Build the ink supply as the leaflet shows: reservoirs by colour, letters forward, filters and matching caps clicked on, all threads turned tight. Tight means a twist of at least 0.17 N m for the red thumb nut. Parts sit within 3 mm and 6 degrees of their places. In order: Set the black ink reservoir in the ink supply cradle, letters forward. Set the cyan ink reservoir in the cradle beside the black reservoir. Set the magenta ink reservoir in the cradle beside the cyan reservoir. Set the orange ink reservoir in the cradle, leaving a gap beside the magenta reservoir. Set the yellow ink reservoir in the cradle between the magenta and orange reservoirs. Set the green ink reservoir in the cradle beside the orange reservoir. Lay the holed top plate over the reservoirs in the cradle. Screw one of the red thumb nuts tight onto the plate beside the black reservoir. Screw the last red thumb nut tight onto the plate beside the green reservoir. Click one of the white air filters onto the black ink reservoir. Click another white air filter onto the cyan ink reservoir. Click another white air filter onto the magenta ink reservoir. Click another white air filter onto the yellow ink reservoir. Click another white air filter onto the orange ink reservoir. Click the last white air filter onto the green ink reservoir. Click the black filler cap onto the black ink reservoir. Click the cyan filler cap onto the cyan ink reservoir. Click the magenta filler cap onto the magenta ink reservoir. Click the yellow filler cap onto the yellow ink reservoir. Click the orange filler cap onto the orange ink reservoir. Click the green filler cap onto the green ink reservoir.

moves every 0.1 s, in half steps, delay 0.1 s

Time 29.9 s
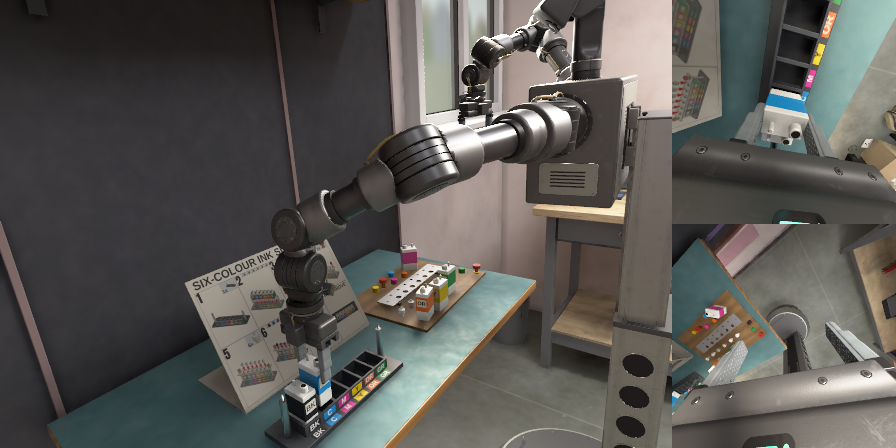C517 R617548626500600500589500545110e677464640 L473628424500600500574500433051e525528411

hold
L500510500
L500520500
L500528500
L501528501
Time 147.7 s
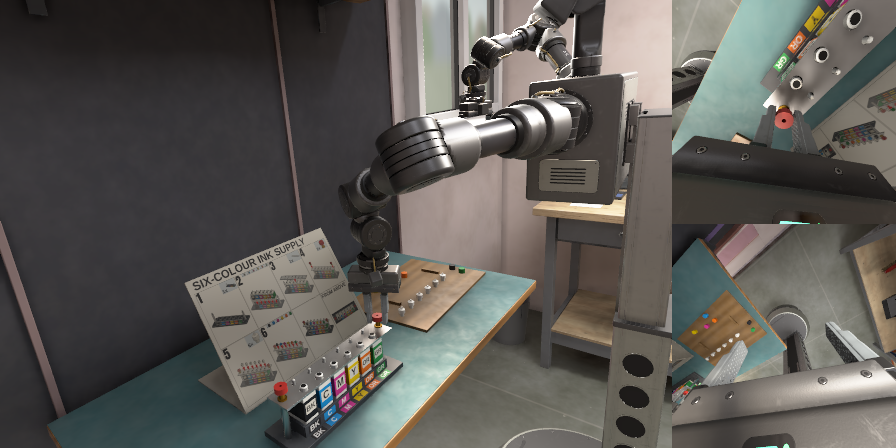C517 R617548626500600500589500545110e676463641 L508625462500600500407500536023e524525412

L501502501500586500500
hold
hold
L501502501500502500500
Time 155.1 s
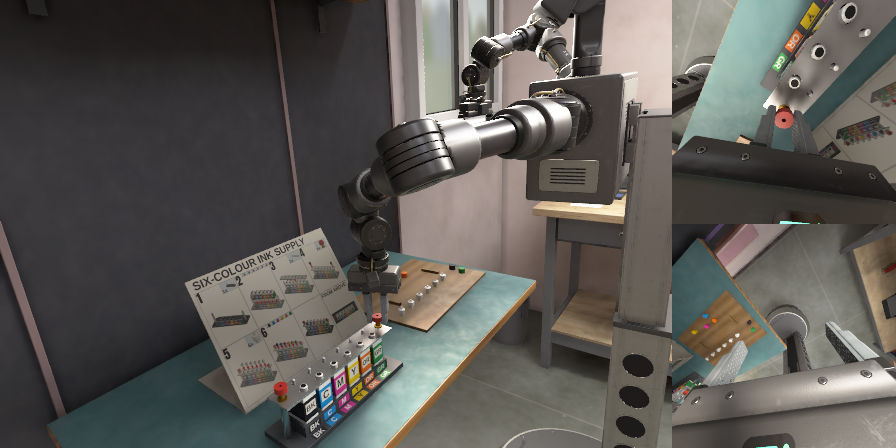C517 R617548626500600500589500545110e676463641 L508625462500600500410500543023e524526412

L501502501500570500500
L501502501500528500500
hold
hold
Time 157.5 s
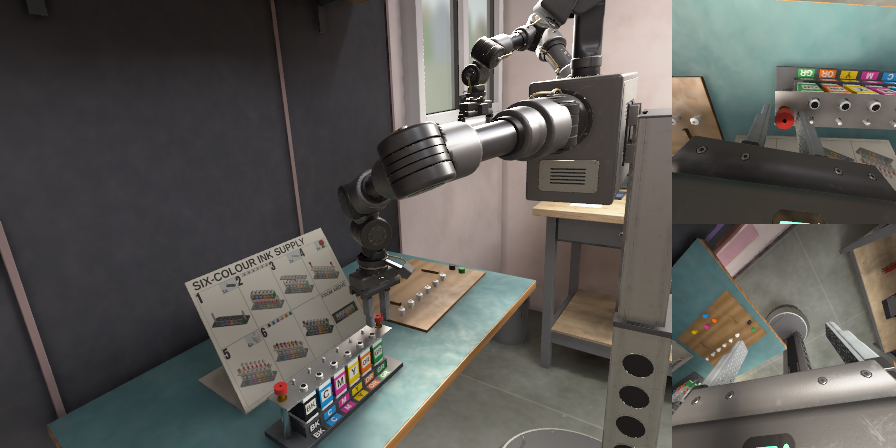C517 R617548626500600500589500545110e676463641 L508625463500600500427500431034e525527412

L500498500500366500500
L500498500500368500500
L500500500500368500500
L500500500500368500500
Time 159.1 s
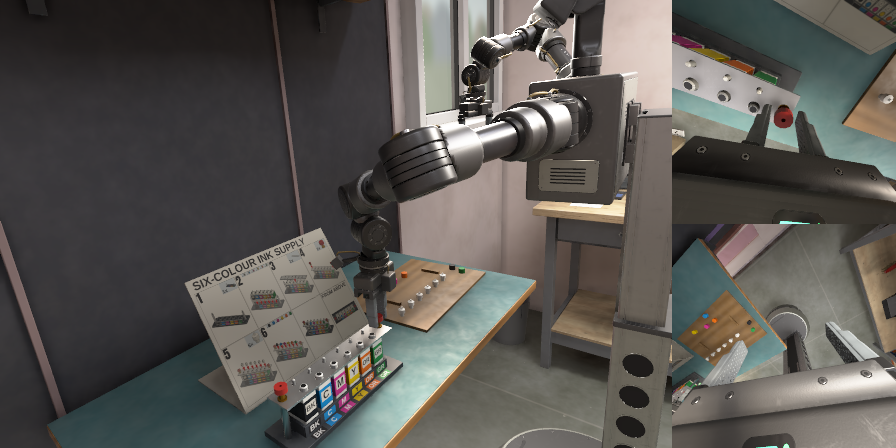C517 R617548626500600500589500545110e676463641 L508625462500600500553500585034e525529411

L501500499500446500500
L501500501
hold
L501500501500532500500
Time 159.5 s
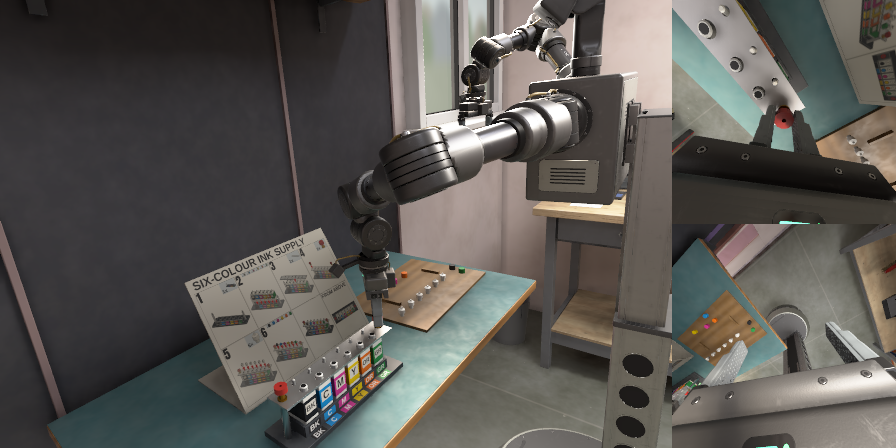C517 R617548626500600500589500545110e676463641 L508625462500600500499500600024e525529411

L501502501500578500500e499492499
L501502501500616500500
L501502501500630500500
L501502501500632500500
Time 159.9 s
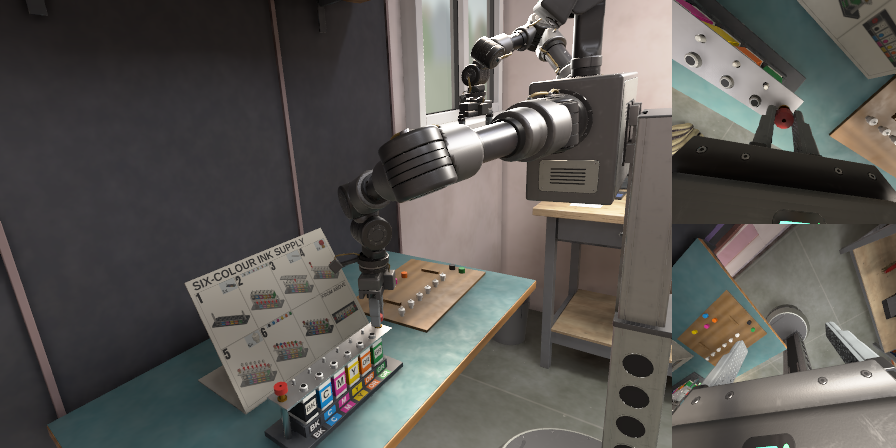C517 R617548626500600500589500545110e676463641 L508625462500600500530500596024e525528411

L501502501500634500500
L501502501500634500500e499498501
L501502501500634500500
L501502501500632500500
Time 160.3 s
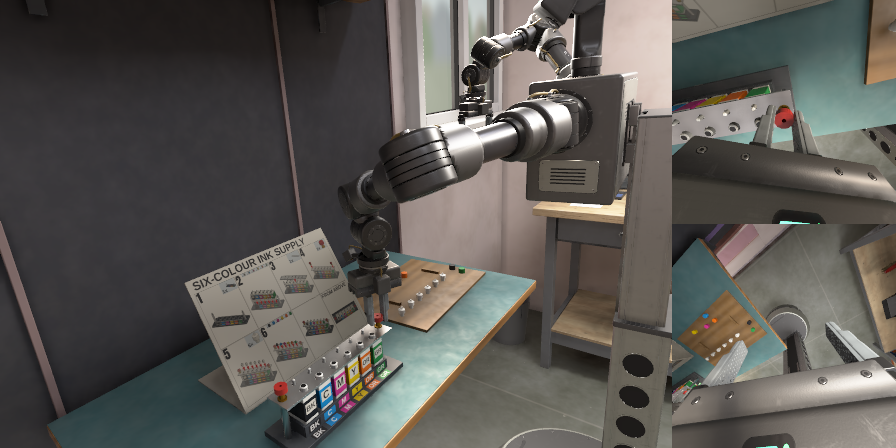C517 R617548626500600500589500545110e676463641 L508625462500600500596500529024e525528411

L501502501500632500500
L500502500500634500500e497496503
L500502500500634500500
L500502500500634500500
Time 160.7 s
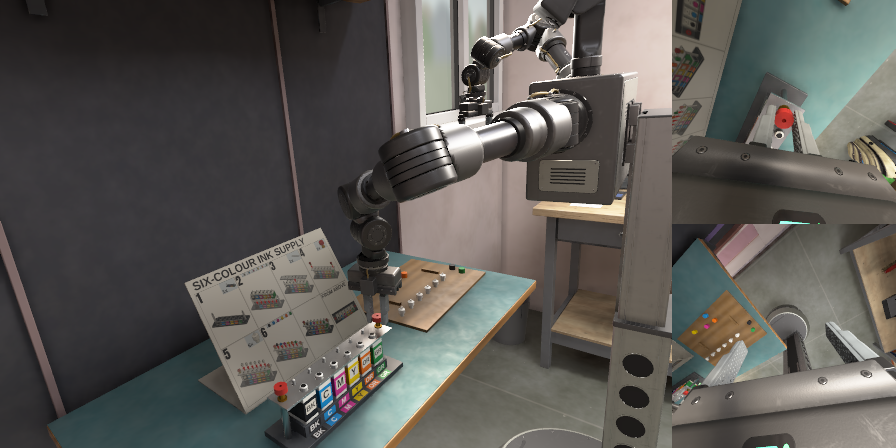C517 R617548626500600500589500545110e676463641 L508625462500600500584500445024e525528411

L500502500500634500500
L500502500500632500500e497496503
L500502500500632500500
L501502501500632500500
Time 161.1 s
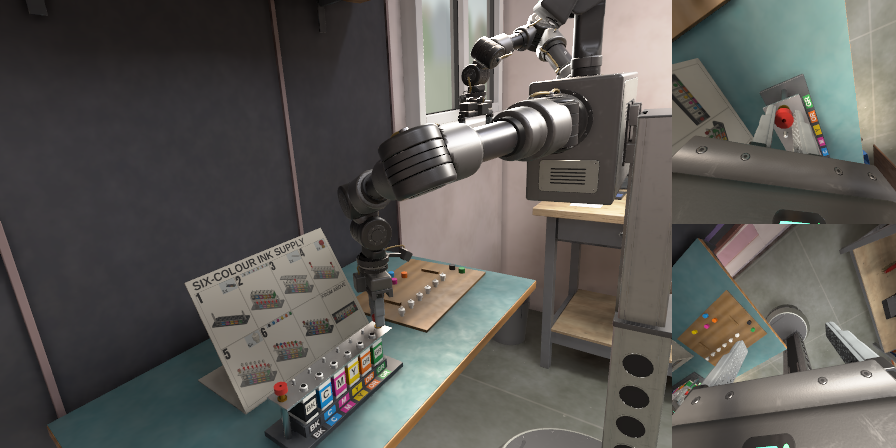C517 R617548626500600500589500545110e676463641 L508625462500600500510500401024e525528411

L501502501500632500500
L501502501501632501500
L501502501501632501500e499496501
L501502501500632500500
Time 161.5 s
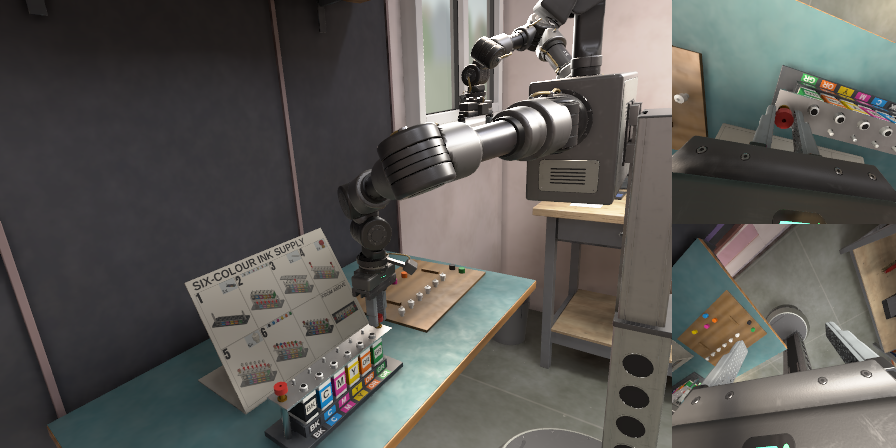C517 R617548626500600500589500545110e676463641 L508625462500600500431500428024e525527412

L501502501500632500500
L501502501500632500500
L501502501500632500500
L501502501500632500500e497492500
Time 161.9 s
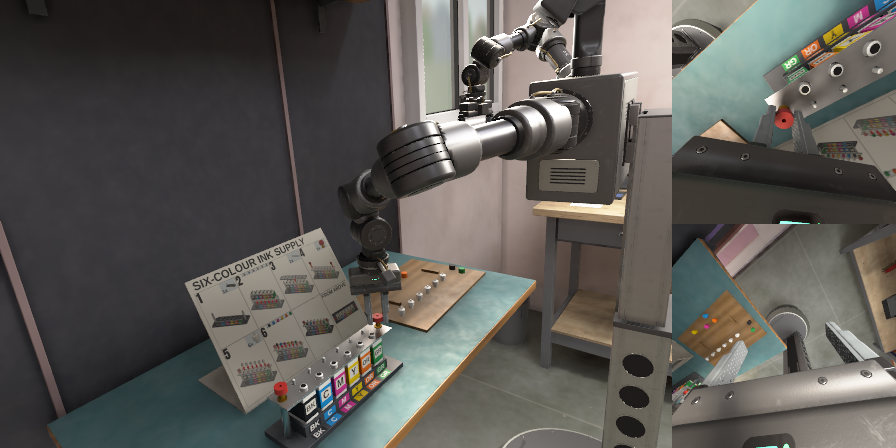C517 R617548626500600500589500545110e676463641 L508625462500600500400500507024e524527412

L501502501500632500500
L501502501500602500500
L501502501500556500500
hold
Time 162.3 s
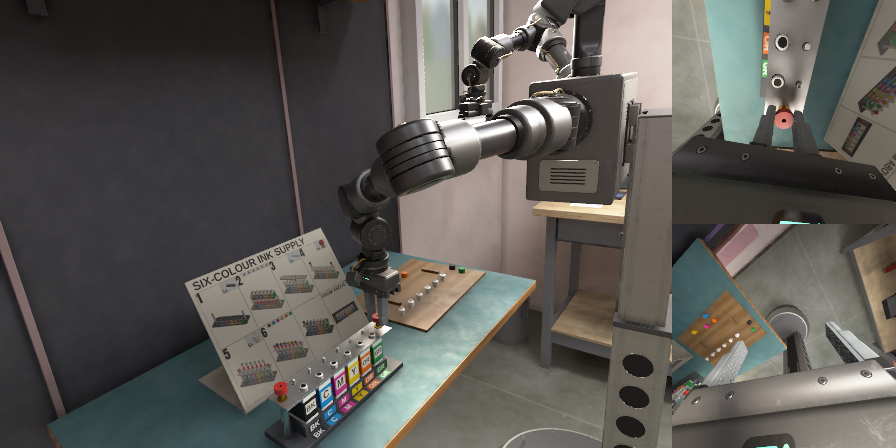C517 R617548626500600500589500545110e676463641 L508625462500600500438500578024e524526412

hold
L500500500500500500500
hold
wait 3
L500500500500500500510
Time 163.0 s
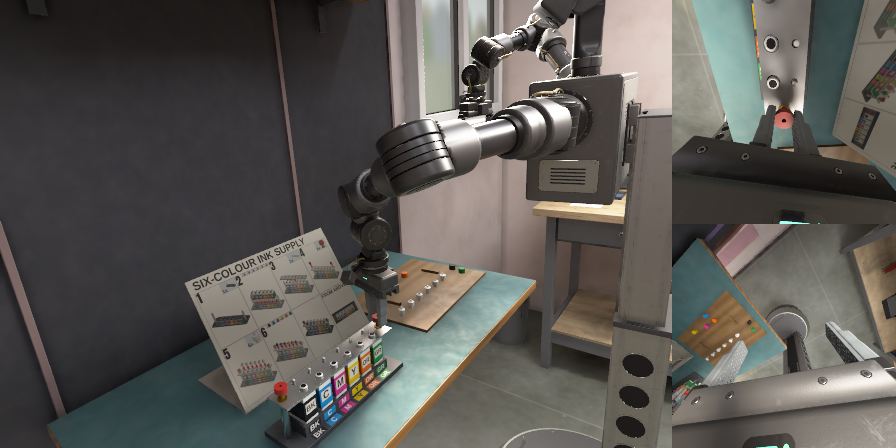C517 R617548626500600500589500545110e676463641 L508625462500600500444500583024e524526412

hold
hold
hold
L501500501500476500500
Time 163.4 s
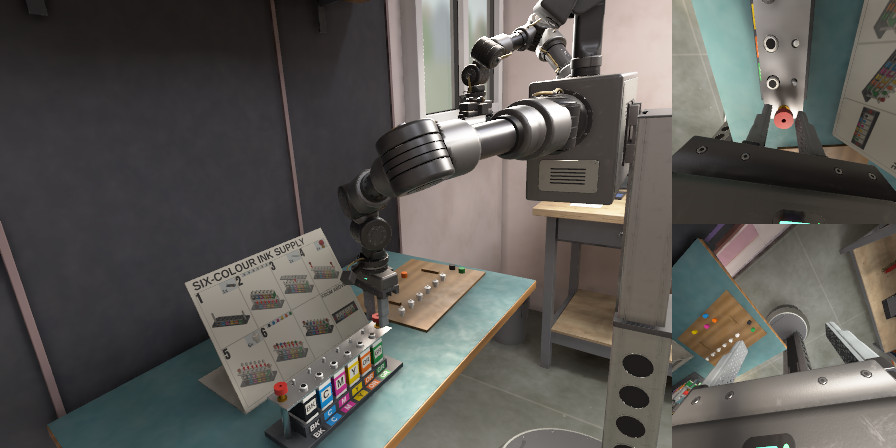C517 R617548626500600500589500545110e676463641 L508625462500600500444500583034e524526412

L501500501500430500500
L501500501500390500500
L500500500500372500500
L500500500501368501500
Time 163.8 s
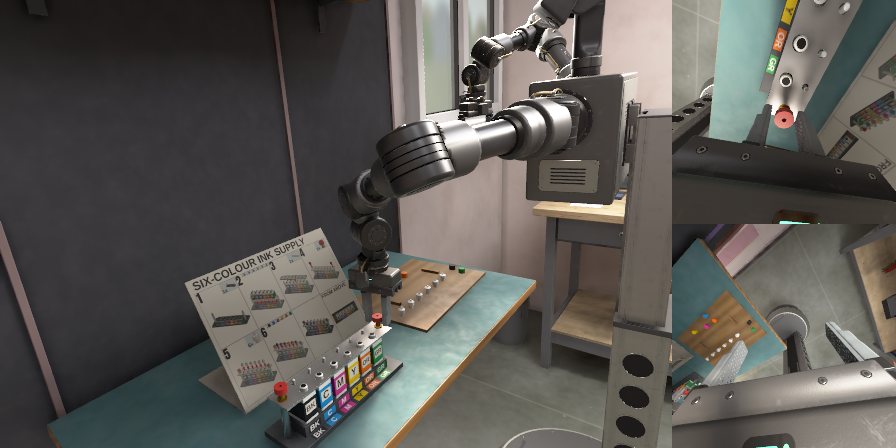C517 R617548626500600500589500545110e676463641 L508625463500600500412500547034e524527412

L501500499500368500500e501498496
L500500500500368500500
L500500500500368500500
L501500501500368500500
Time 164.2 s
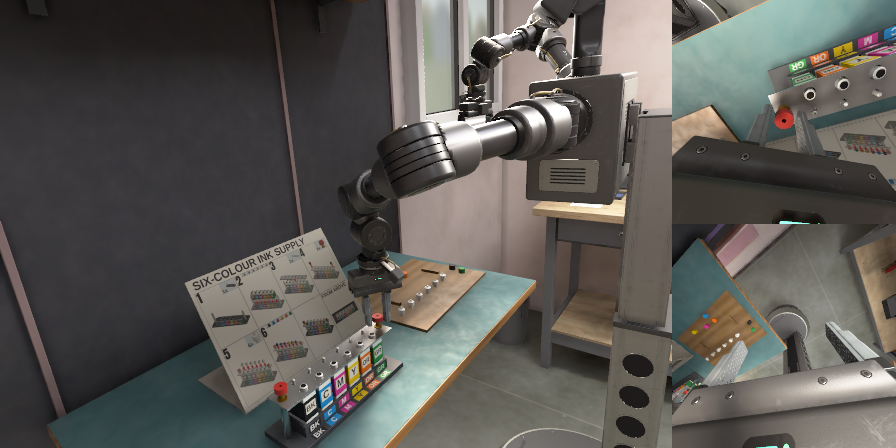C517 R617548626500600500589500545110e676463641 L508625462500600500407500462034e525527412

L500500500500368500500
L500500500500368500500e497500503
L500500500500370500500
L500498500500368500500
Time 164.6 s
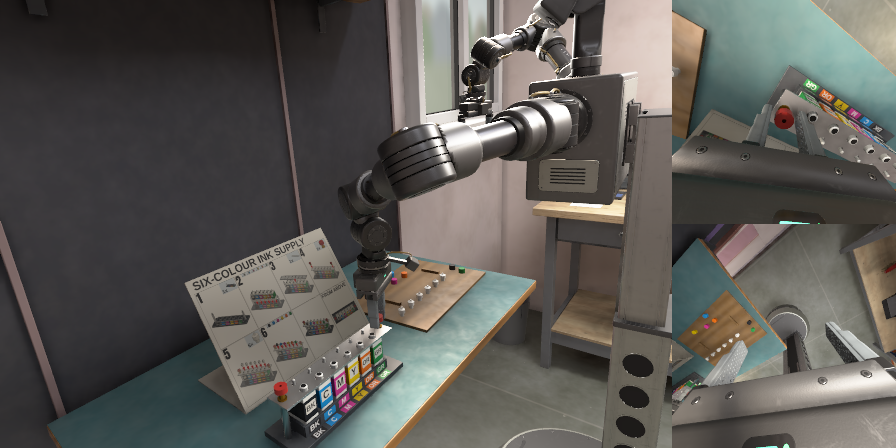C517 R617548626500600500589500545110e676463641 L508625462500600500470500405034e525528411

L501498499500368500500
L500500500500368500500
L500500500500368500500e497498503
L500500500500370500500
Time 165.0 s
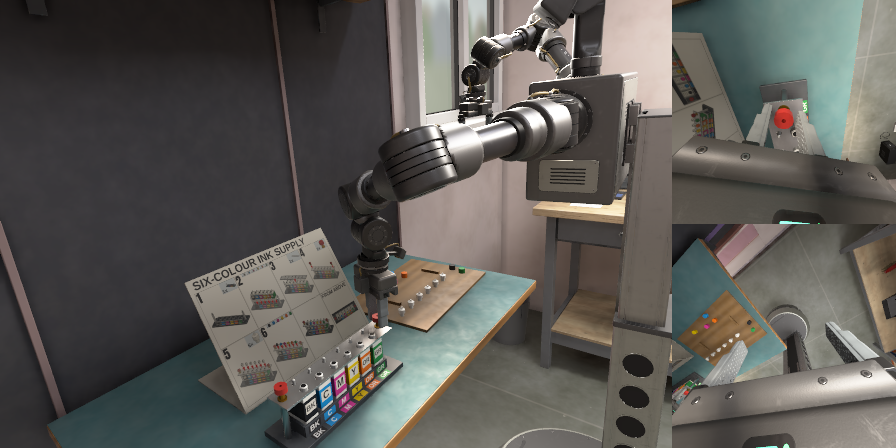C517 R617548626500600500589500545110e676463641 L508625462500600500554500416034e525528411

L500498500500368500500
L503500500500368500500
L500500500500368500500
L500500500500368500500
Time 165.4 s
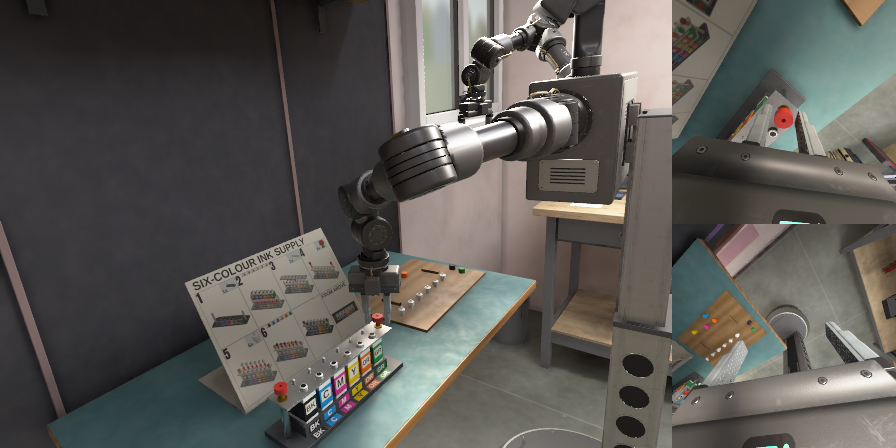C517 R617548626500600500589500545110e676463641 L508625462500600500599500487034e525528411

L500500500501368499500e500496497
L500500500500368500500
L500500500500368500500
L501500501500368500500
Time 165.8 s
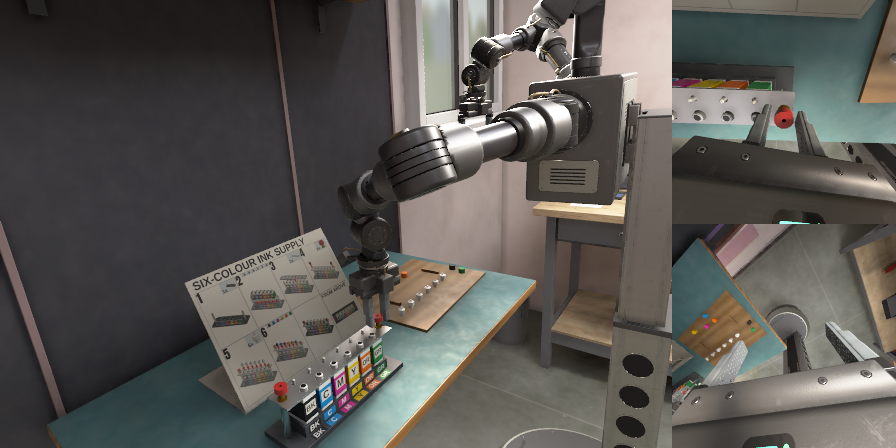C517 R617548626500600500589500545110e676463641 L508625462500600500573500568034e525528411

L500498500500368500500
L500498500500390500480
L500500500500436500500
hold
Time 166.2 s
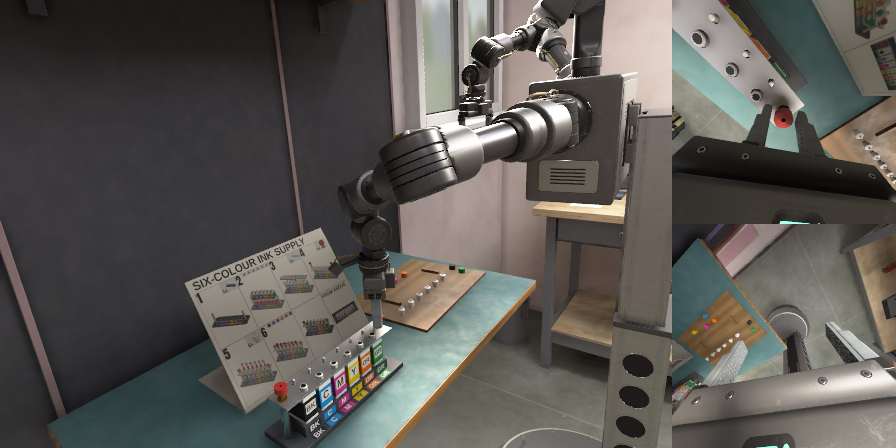C517 R617548626500600500589500545110e676463641 L508625462500600500503500600034e525529411

L500500500
hold
hold
L500500500501522501500
L500500500500568500500e497494503
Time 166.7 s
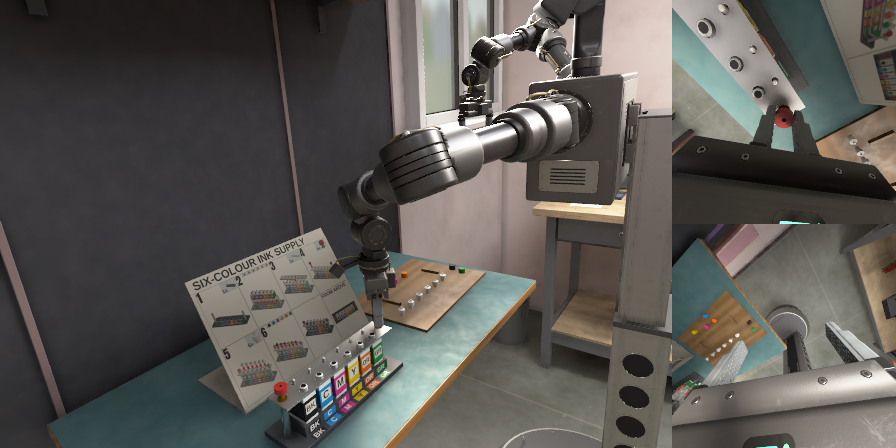C517 R617548626500600500589500545110e676463641 L508625462500600500499500600023e525529411

L500502500500608500500
L500502500500628500500
L500502500500630500500
L501502501500634500500
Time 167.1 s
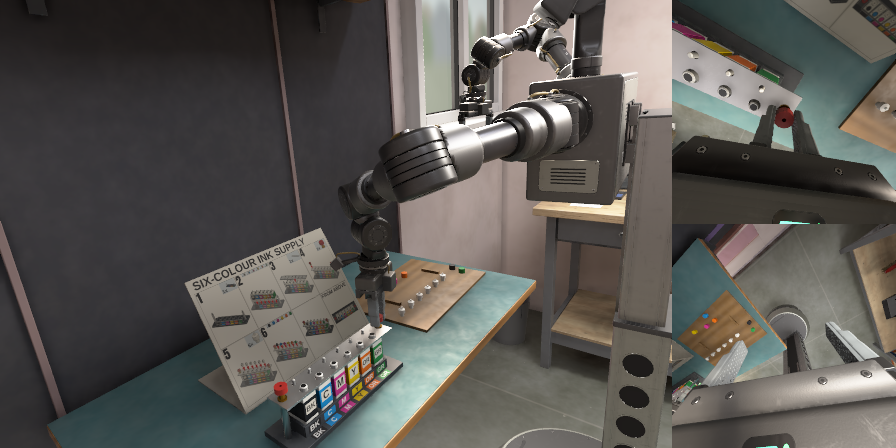C517 R617548626500600500589500545110e676463641 L508625462500600500555500584023e525529411

L501502501500634500500e497494503
L501502501500632500500
L501502501500630500500
L501502501500632500500
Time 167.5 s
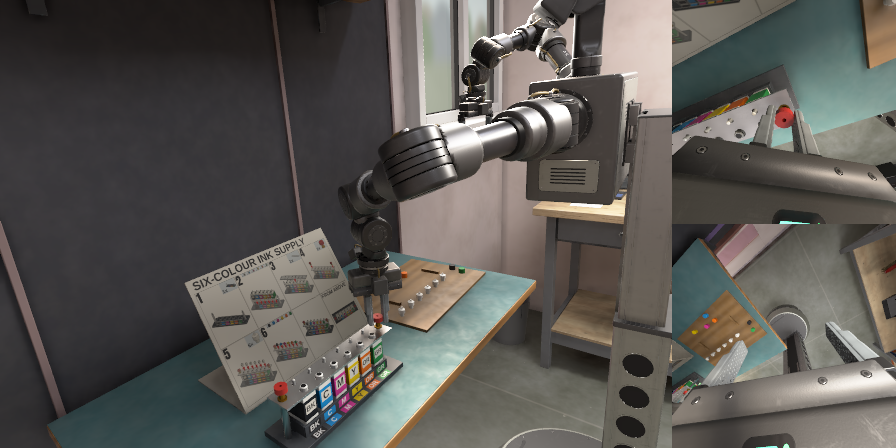C517 R617548626500600500589500545110e676463641 L508625462500600500599500511023e525528411

L501502501500618500500
L501502501500588500500
L501500501500560500500
L501500501500546500500
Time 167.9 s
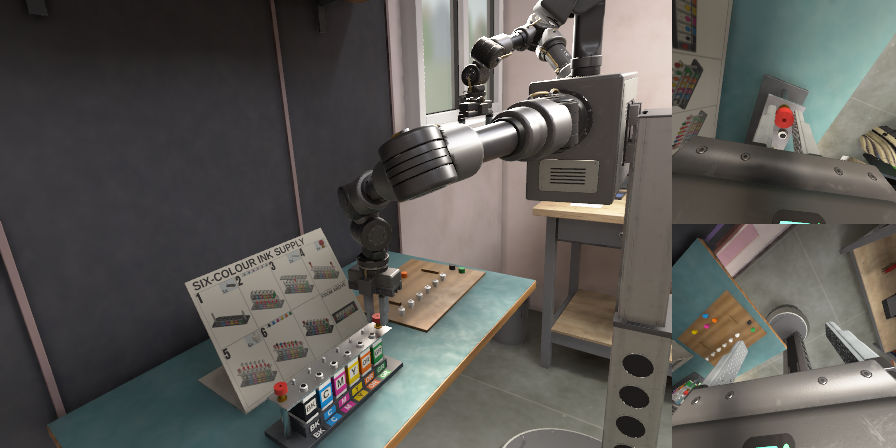C517 R617548626500600500589500545110e676463641 L508625462500600500580500439023e525528411

L501500501500544500500
L501500501500544500500
L501500501500558500500e496494504
L501502501500588500500
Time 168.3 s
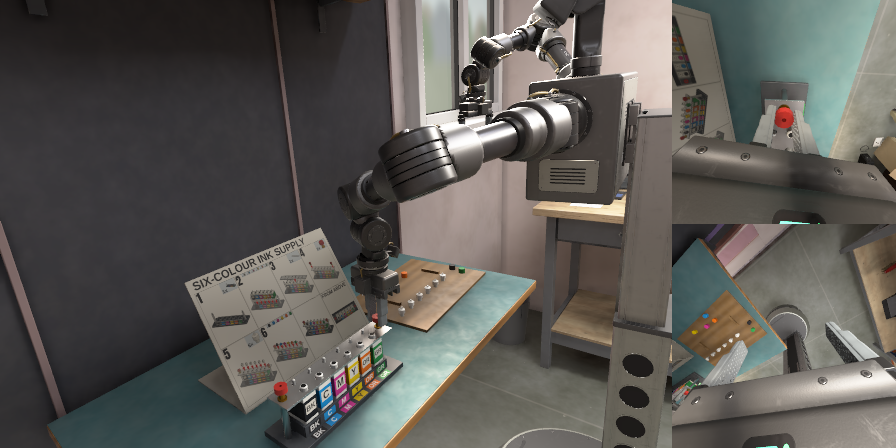C517 R617548626500600500589500545110e676463641 L508625462500600500561500421023e525528411

L501502501500616500500
L501502501500628500500
L501502501500630500500
L501502501500630500500e496494504
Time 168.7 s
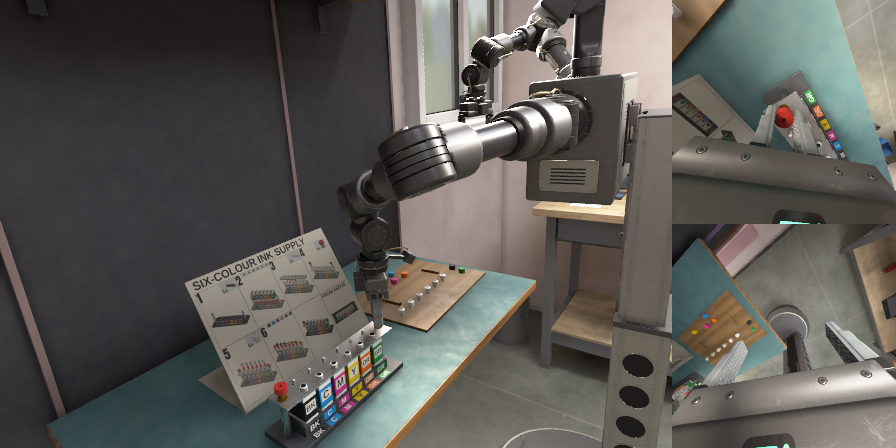C517 R617548626500600500589500545110e676463641 L508625462500600500504500400023e525528411

L503502500500634500500
L503502500500634500500
L503502500500634500500
L503502500501632501500
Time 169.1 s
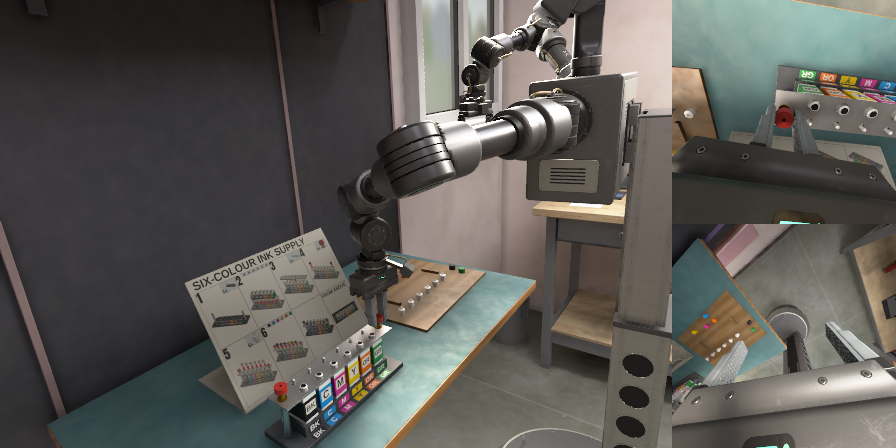C517 R617548626500600500589500545110e676463641 L508625462500600500419500442023e524527412

L501502499501632501500
L500502500500630500500e497492500
L500502500499630501500
L500502500499632501500
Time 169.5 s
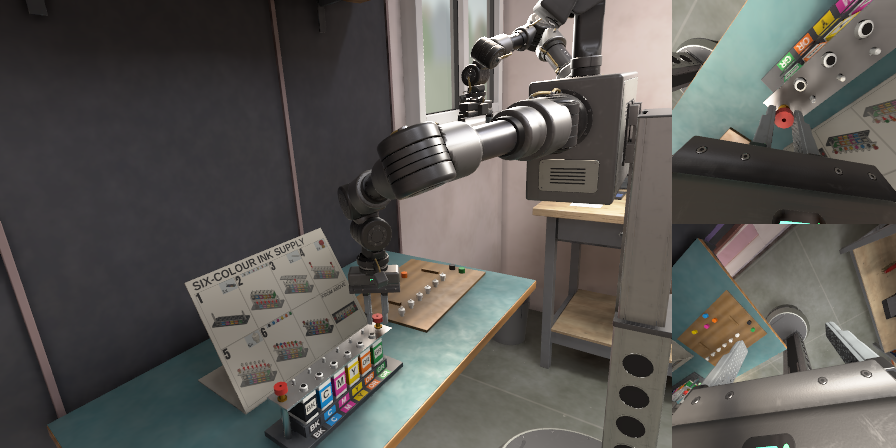C517 R617548626500600500589500545110e676463641 L508625463500600500401500514023e524527412

L500502500500610500500
L500500500500564500500
hold
hold
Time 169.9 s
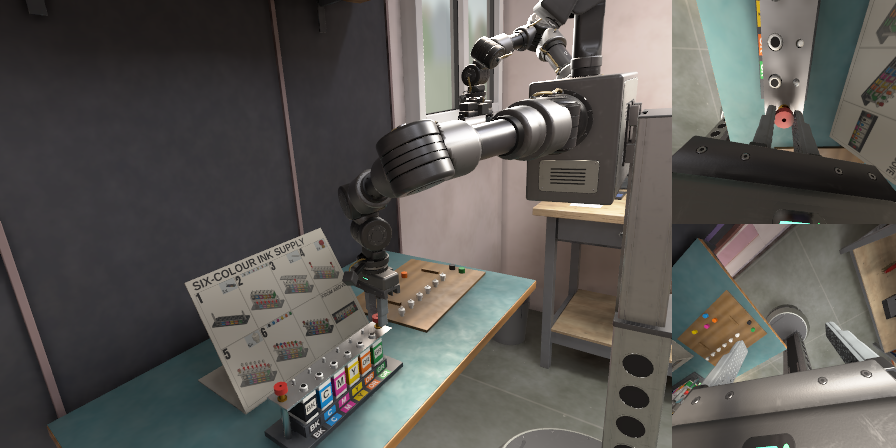C517 R617548626500600500589500545110e676463641 L508625462500600500442500581023e524526412

hold
L500500500500500500511
hold
hold
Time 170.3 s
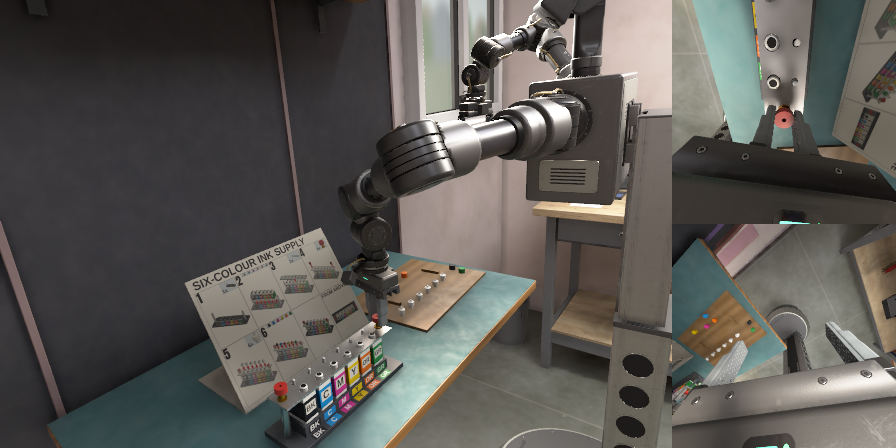C517 R617548626500600500589500545110e676463641 L508625462500600500443500582030e524526412

hold
L500500500501478501500
L500500500501432501500
L500500500500392500500
